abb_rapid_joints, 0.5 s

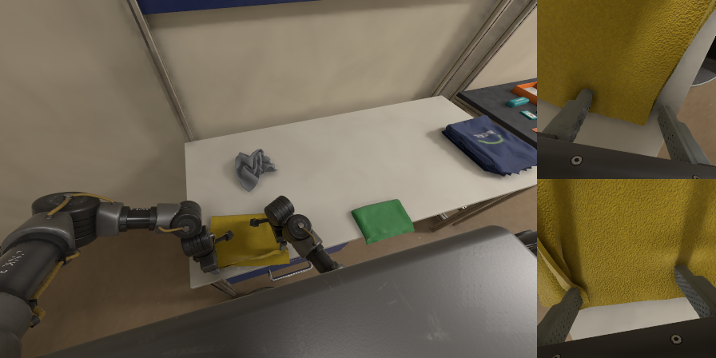R joints -1 -1 -22 101 -6 -101 -67, 374 -118 841, -2 0 -100, 100 7 -2, 104. L joints 62 18 -114 103 -63 -31 86, 338 134 840, -3 -1 -100, -100 -7 3, 74. Torso joints 917. Base. Head -14 54. Camera 120 -17 1603, 56 -14 -81, -25 -97 0
T_ROB_R: MoveAbsJ [-0.8,-1.3,-21.9,100.7,-5.7,-101.3,-66.6], vmax, fine, tool0;
T_ROB_R: g_MoveTo 103.7;
T_ROB_L: MoveAbsJ [61.8,18.2,-113.7,102.6,-62.8,-31.2,86.1], vmax, fine, tool0;
T_ROB_L: g_MoveTo 74.4;
Set_torso [917.3];
Set_base [0.0,0.0,0.0];
Set_head [-14.2,54.4];

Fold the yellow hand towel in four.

T_ROB_R: MoveAbsJ [-1.2,-1.3,-21.5,100.6,-5.9,-101.5,-67.2], vmax, fine, tool0;
T_ROB_R: g_MoveTo 105.0;
T_ROB_L: MoveAbsJ [61.7,18.2,-113.7,102.1,-62.8,-30.6,86.0], vmax, fine, tool0;
T_ROB_L: g_MoveTo 74.6;
Set_base [0.1,0.0,0.0];
Set_head [-14.3,54.4];
